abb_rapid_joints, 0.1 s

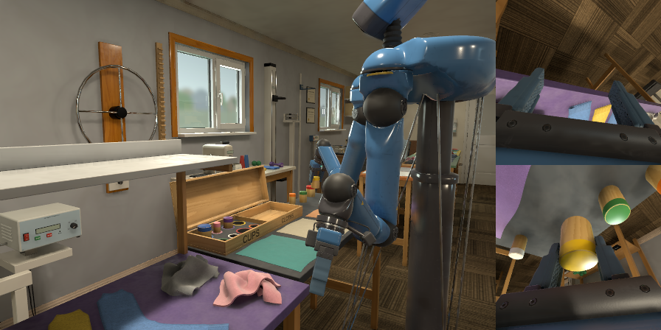R joints 66 22 106 2 -103 -4, 301 -703 132, 19 -37 -91, 88 47 0, 47. L joints 62 -6 134 0 -103 -62, 252 539 94, 20 37 -91, -4 93 37, 94. Torso joints 631. Base. Camera 236 1239 441, 23 -97 -12, -97 -23 -1
T_ROB_R: MoveAbsJ [66.4,21.7,105.8,1.8,-103.0,-3.7], vmax, fine, tool0;
T_ROB_R: g_MoveTo 47.1;
T_ROB_L: MoveAbsJ [62.1,-6.0,134.0,0.0,-103.0,-62.2], vmax, fine, tool0;
T_ROB_L: g_MoveTo 94.0;
Set_torso [630.8];
Set_base [0.0,0.0,0.0];

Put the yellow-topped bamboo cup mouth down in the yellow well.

T_ROB_R: MoveAbsJ [62.4,17.6,112.4,2.4,-105.1,-4.9], vmax, fine, tool0;
T_ROB_R: g_MoveTo 39.5;
T_ROB_L: MoveAbsJ [62.1,-6.0,133.9,0.1,-103.0,-62.2], vmax, fine, tool0;
Set_base [0.0,0.1,0.0];
